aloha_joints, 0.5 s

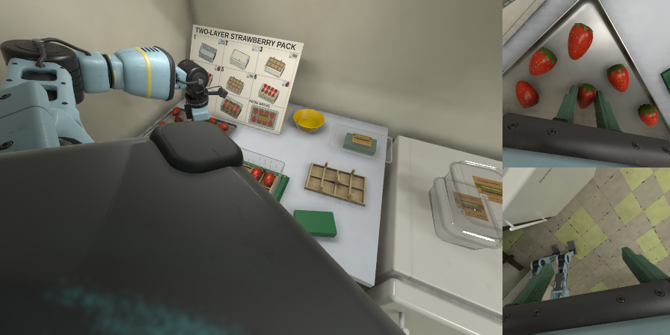R joints 8 109 14 132 105 -80 44, 331 -373 200, 0 0 -100, 0 -100 0, 110. L joints 114 93 -115 90 -90 70 -25, 345 631 26, 1 0 -100, -37 -93 0, 28. Torso joints 463. Base. Head 53 50. Camera 124 62 526, 39 52 -76, 80 -60 0
[1.995, 1.615, -2.007, 1.562, -1.574, 1.215, -0.434, 0.25, 0.148, 1.895, 0.239, 2.302, 1.835, -1.388, 0.776, 1.00, 0.463, 0.000, 0.000, 0.000, 0.928, 0.866]

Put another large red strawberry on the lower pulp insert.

[2.033, 1.652, -1.916, 1.605, -1.591, 1.346, -0.422, 0.22, 0.149, 1.893, 0.238, 2.302, 1.834, -1.389, 0.776, 1.00, 0.463, 0.000, 0.000, 0.000, 0.927, 0.865]
